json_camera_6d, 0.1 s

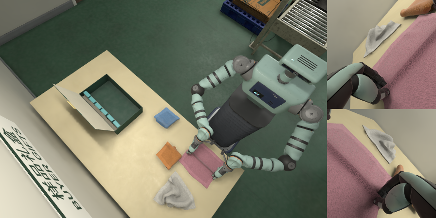R 184 281 1254, -7 41 91, -70 63 -34, 1, tips 13 34 102, 14 48 104, 3 47 104. L 331 419 1205, -7 41 91, 70 -63 34, 1, tips 13 -34 103, 17 -48 104, 4 -48 104. Base. Camera 1257, 7 -41 -91
{"right": {"position": [0.184, 0.281, 1.254], "rotation": [0.712, 0.660, -0.240, -0.698, 0.632, -0.336], "gripper": 0.001, "thumb": [0.013, 0.034, 0.102], "index": [0.014, 0.048, 0.104], "middle": [0.003, 0.047, 0.104]}, "left": {"position": [0.331, 0.419, 1.205], "rotation": [-0.712, -0.660, 0.240, 0.698, -0.629, 0.341], "gripper": 0.001, "thumb": [0.013, -0.034, 0.103], "index": [0.017, -0.048, 0.104], "middle": [0.004, -0.048, 0.104]}, "base": [0.000, 0.000, 0.000]}

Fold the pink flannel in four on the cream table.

{"right": {"position": [0.183, 0.278, 1.247], "rotation": [0.712, 0.661, -0.237, -0.699, 0.631, -0.338], "gripper": 0.000, "thumb": [0.016, 0.056, 0.092], "index": [0.016, 0.032, 0.097], "middle": [0.004, 0.042, 0.101]}, "left": {"position": [0.332, 0.418, 1.198], "rotation": [-0.712, -0.661, 0.238, 0.698, -0.632, 0.336], "gripper": 0.000, "thumb": [0.016, -0.057, 0.092], "index": [0.017, -0.033, 0.098], "middle": [0.004, -0.042, 0.101]}, "base": [0.000, 0.000, 0.000]}
